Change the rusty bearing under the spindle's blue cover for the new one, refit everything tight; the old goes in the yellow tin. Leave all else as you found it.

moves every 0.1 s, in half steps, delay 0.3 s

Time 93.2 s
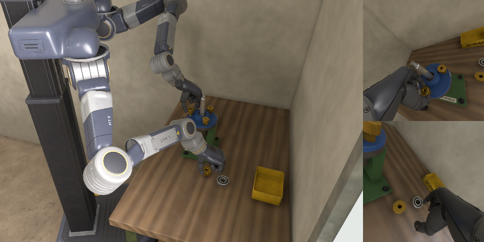C535 R530686441500600499599500512032t515514624i515579625m506543574r490540566l479539559e458620375 L511656497499600500407499464012t515472624i515434625m507457574r490460566l479461559e492565554

L498500501500488500500t501489497i502512496m500500497r500500497l500500497
L499500503497456499500t501486496i502514495e507510468
L499498503497422499500m500500497r500500497
L496498501500408500500t502486496i502513496m500500497r500500497l501500498e513530448
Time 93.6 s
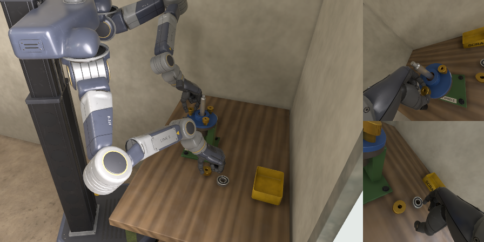C535 R530686441500600499599500512032t515514624i515579625m506543574r490540566l479539559e458620375 L511656497499600500408499461010t515471624i515436626m507457574r490460565l479461559e492565554

L496498501501406502500m500500497l501499498
L496498501500406500500i502514496m500500497r500500497l501499498
L497498503500412500500m500500497r500500497l500500498e504524467
L496498501500446500500
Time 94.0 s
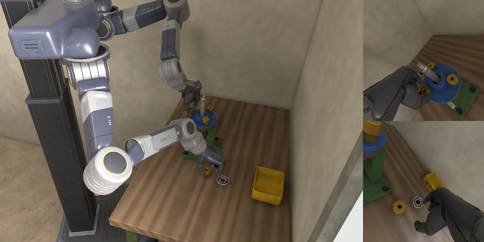C535 R530686441500600499599500512032t515514624i515579625m506543574r490540566l479539559e458620375 L512656497500600499445499417009t514470624i515436625m507456570r491460561l479460556e494570545

Lm500500497r499499498l500500498
hold
hold
L496498501500506500500t501493498i501507498
